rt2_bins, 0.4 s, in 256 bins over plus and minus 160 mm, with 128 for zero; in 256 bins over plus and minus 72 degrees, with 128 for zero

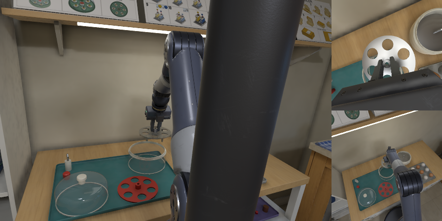R 608 -306 158, 32 -13 -94, -38 -93 0, 21. Base. Camera -133 281 540, 72 -63 -29, -64 -77 7

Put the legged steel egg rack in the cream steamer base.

0 117 42 130 128 127 114 255 128 128 128
